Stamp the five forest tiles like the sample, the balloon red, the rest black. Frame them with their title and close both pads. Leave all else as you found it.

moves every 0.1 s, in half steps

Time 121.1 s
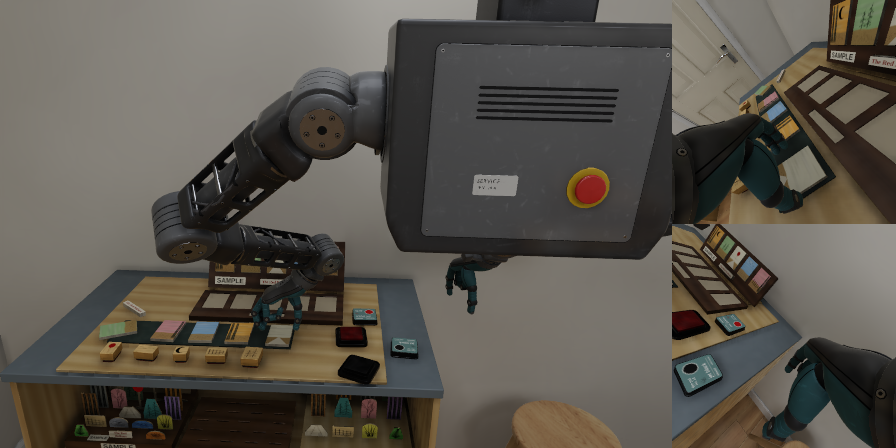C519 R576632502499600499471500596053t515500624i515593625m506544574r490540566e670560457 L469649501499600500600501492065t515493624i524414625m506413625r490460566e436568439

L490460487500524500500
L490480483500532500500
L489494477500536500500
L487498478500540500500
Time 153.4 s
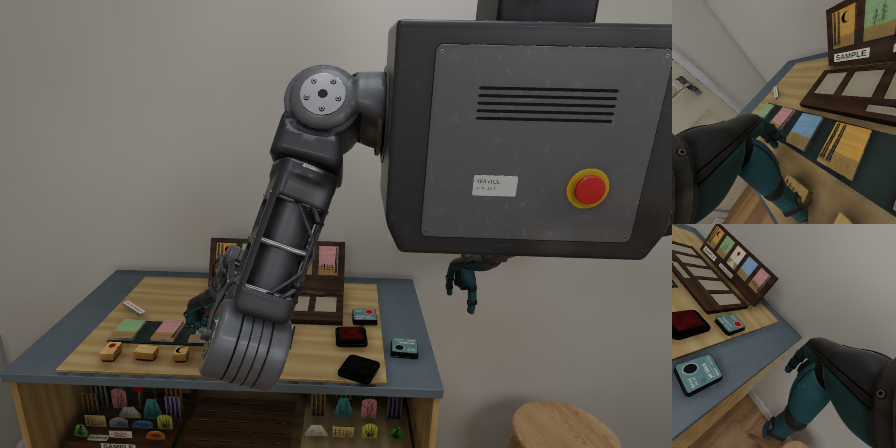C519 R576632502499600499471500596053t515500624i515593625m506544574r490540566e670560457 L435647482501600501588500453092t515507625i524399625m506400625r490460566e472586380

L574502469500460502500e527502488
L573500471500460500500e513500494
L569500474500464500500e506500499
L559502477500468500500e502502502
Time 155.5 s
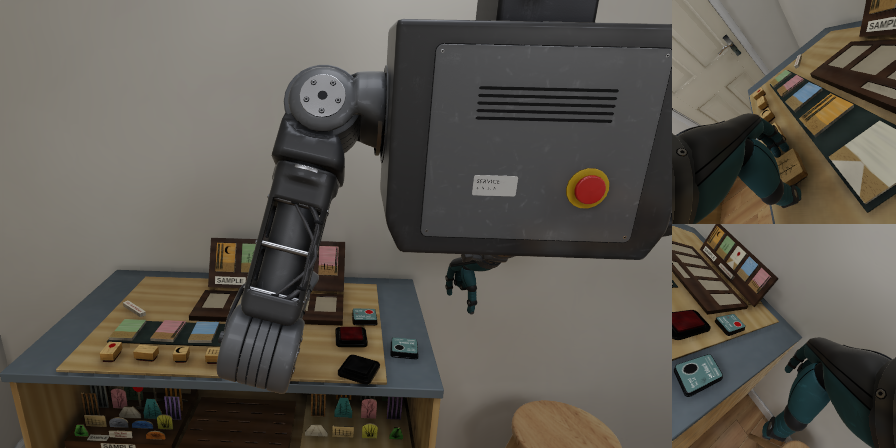C519 R576632502499600499471500596053t515500624i515593625m506544574r490540566e670560457 L456655476501600500600500490052t515487625i524419626m506420625r490460566e476589383

L500504500t500501500i500500499m500499500r500500501
Li500499500
Lr500500501
hold
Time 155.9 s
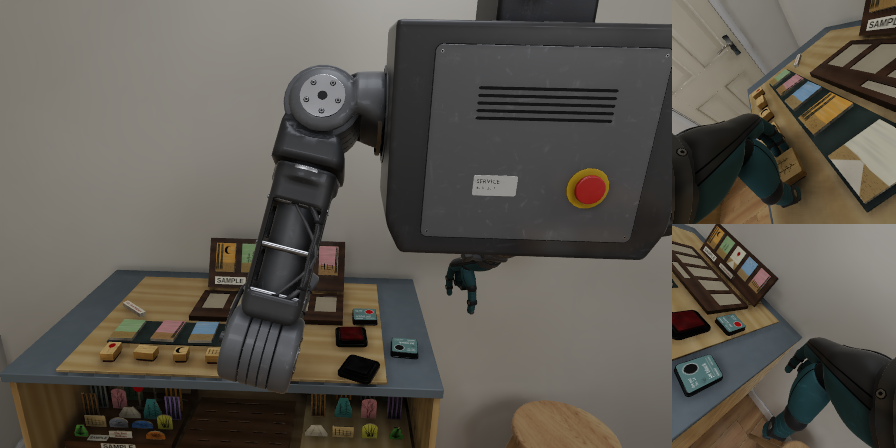C519 R576632502499600499471500596053t515500624i515593625m506544574r490540566e670560457 L456655476501600501600500490053t515487625i524419625m506419625r490460566e477589383

Lt500495500i500505500m500505500
hold
Lt500495500i500505500m500505500
Lt500495500i500505500m500505500
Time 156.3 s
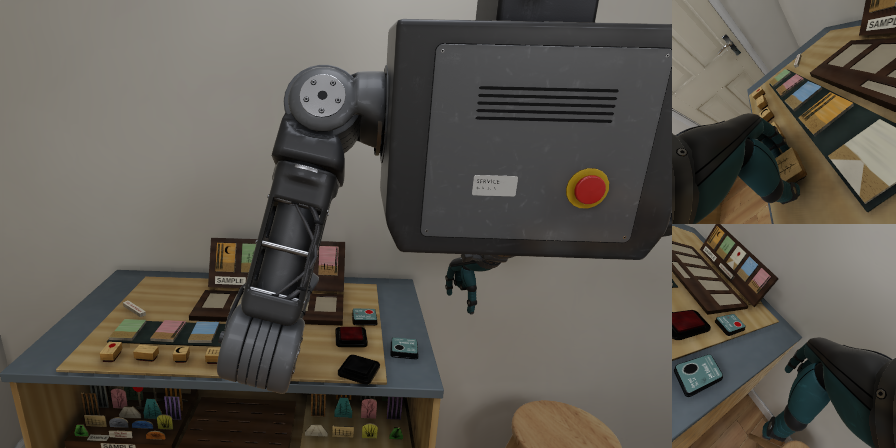C519 R576632502499600499471500596053t515500624i515593625m506544574r490540566e670560457 L456655476501600500600500490043t515482625i524424625m506424625r490460566e476589383

Li500505500m500505500
Lt500496500i500505500m500505500
Lt499500500i500505500m500505500
Lt500492499i500503500m500503499r500500499
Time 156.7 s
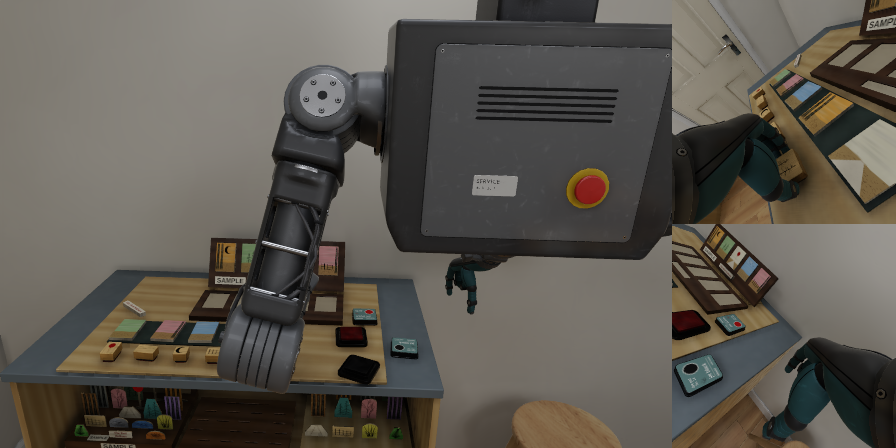C519 R576632502499600499471500596053t515500624i515593625m506544574r490540566e670560457 L456655476501600500600500490038t515481625i524429626m506428626r490460566e476589383

Lt502477494i499508498m500509497r500500497
Lt504464488i498514496m500514494
Lt504463486i498517495m499516493r500500497
Lt503463486i498520494m499519492r500500497
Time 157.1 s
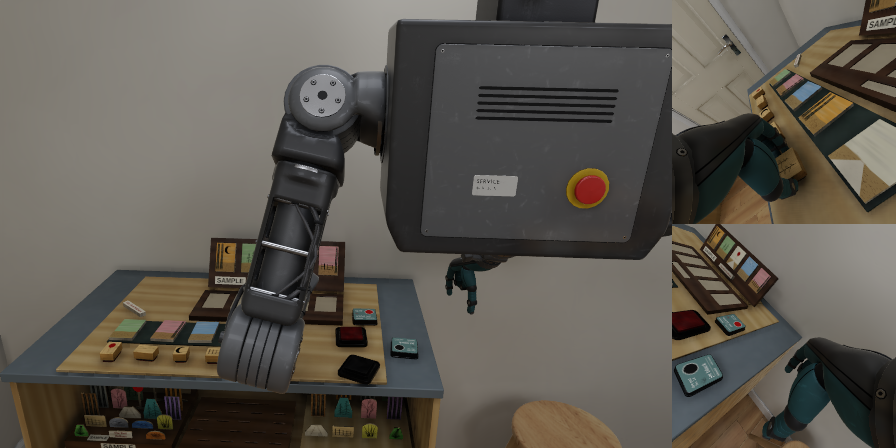C519 R576632502499600499471500596053t515500624i515593625m506544574r490540566e670560457 L456655476501600500600500490034t516477624i523428625m506429625r490460563e476589383

L500498500t503464487m499519493
L500486500r500500497
L504472499r500499497
L518456497500502500500e495494491
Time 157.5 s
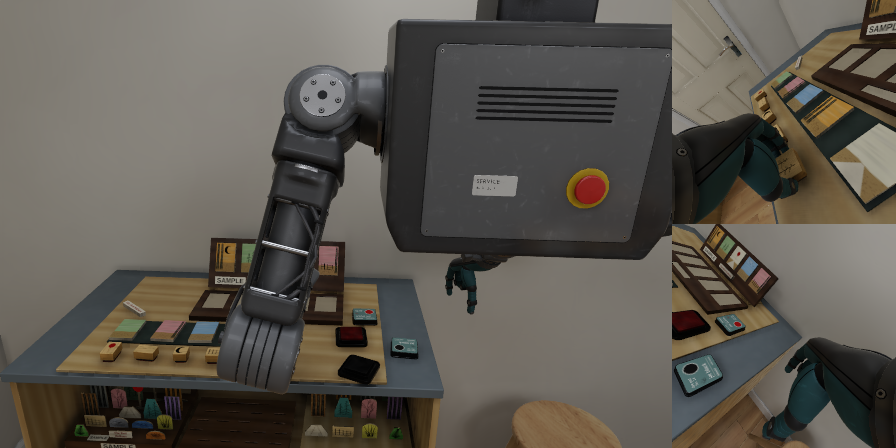C519 R576632502499600499471500596053t515500624i515593625m506544574r490540566e670560457 L456652476501600501599499490034t515478624i524429625m506429625r490459559e476589383

L538448497500506500500r500499497
L568458492500512500500
L593478489500516500500e504494485
L607494487500518500500r500499499e497494490
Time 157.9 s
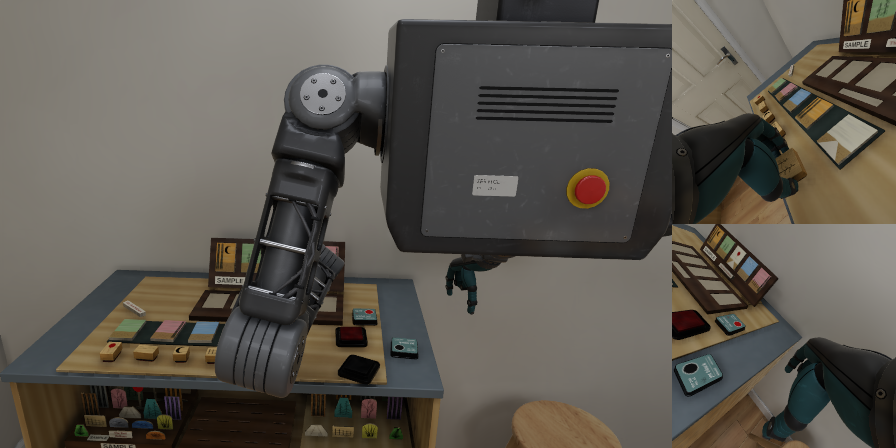C519 R576632502499600499471500596053t515500624i515593625m506544574r490540566e670560457 L472644474500600501598500481034t515478624i524429625m506429625r490459557e477588379

L607500487500520500500e493496497
L611502486500520500500e510502499
L611502486500520500500e522506501
L609502486500518498500e517508508
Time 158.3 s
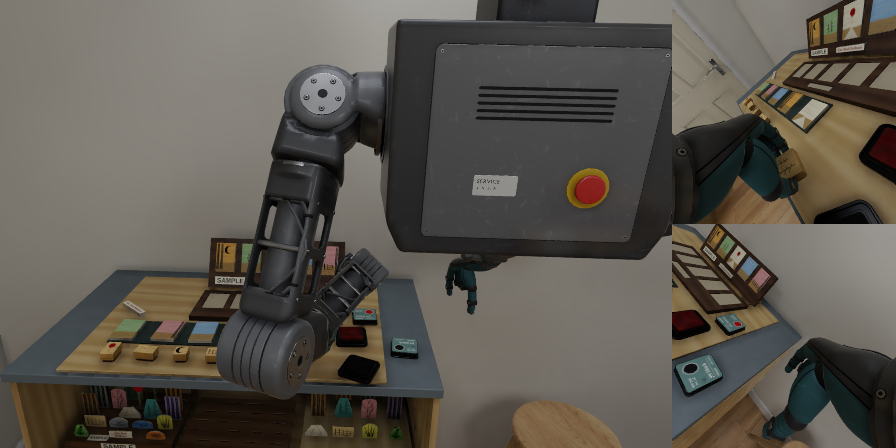C519 R576632502499600499471500596053t515500624i515593625m506544574r490540566e670560457 L494645471500600501595500467034t515478624i524429625m506429625r490458556e479588379

L603502487500518498500e503510520
L589502489500516500500e503512522
L573504489500514500500e514510514
L551502493e517506506
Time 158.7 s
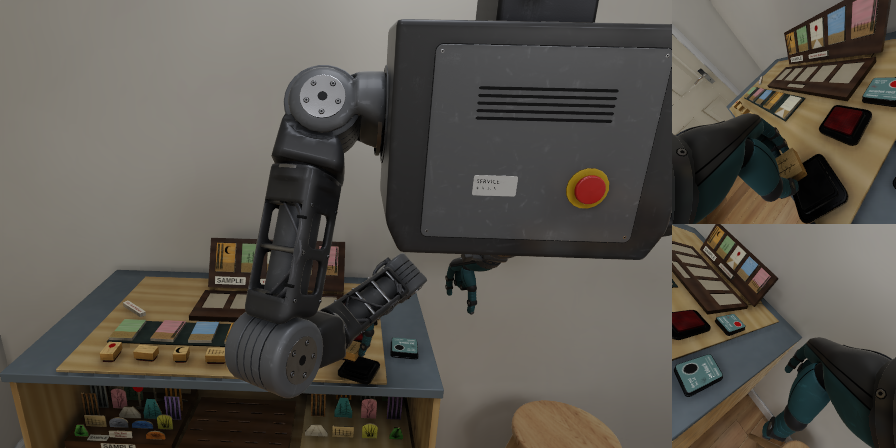C519 R576632502499600499471500596053t515500624i515593625m506544574r490540566e670560457 L512645468500600501590500457034t515478624i524429625m506429625r490458556e480590383

L530502496500506498500
L512500500
hold
hold
hold
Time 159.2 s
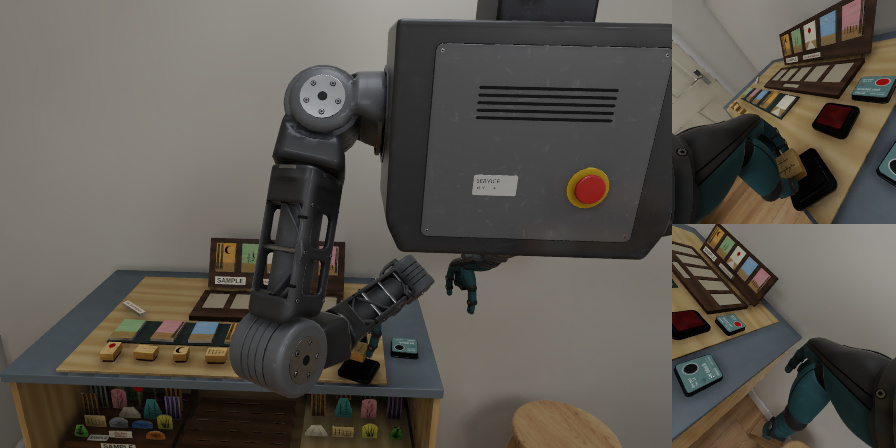C519 R576632502499600499471500596053t515500624i515593625m506544574r490540566e670560457 L514645468501600501590500456034t515478624i524429625m506429625r490458556e482590383

L503506508500498500500
L508516513498496500500
L508524513
L503526506500498500500
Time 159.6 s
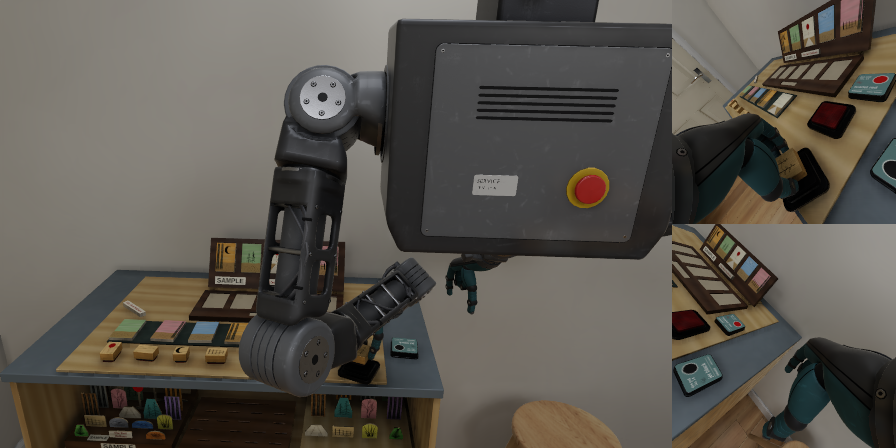C519 R576632502499600500471500596053t515500624i515593625m506544574r490540566e670560457 L516649470500600500591500458034t515478624i524429625m506429625r490458556e484592385

L498524502
L500520500
hold
hold
L502494498
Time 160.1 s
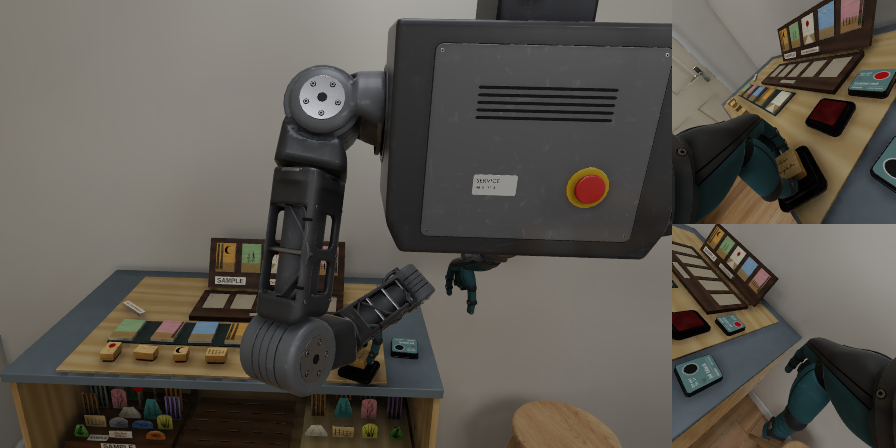C519 R576632502499600499471500596053t515500624i515593625m506544574r490540566e670560457 L515651470500600501591500458034t515478624i524429625m506429625r490458556e485592385

L498480500
L480466505500498500500
L457462510500496500500
L428472516500494500500e462494499
